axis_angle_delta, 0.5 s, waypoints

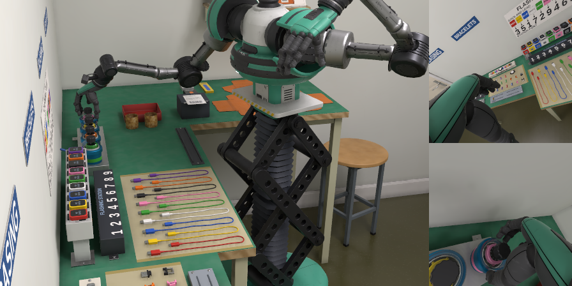R 502 -439 904, -1 -1 -100, 50 -86 0, 60, tips 14 8 124, 24 83 125, 6 83 125, -10 43 56, -22 42 51. L 236 476 1279, 0 0 -100, -100 0 0, 96, tips 15 12 123, 21 -106 124, 4 -106 125, -13 -107 122, -28 -104 102. Base. Camera 1031 1516 1634, -44 -81 -39, -88 48 0

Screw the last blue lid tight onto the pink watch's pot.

right position: 0.0 0.1 0.0; rotation: 0.01 0.00 1.00 62.9; gripper: 6.0; thumb: 0.1 0.1 0.0; index: 0.0 0.1 0.0; middle: 0.0 0.1 0.0; ring: 0.0 -0.2 0.6; little: 0.1 -0.3 0.7
left position: 0.0 0.0 0.0; rotation: 0.97 -0.14 0.18 0.1
base: 0.0 0.0 0.0
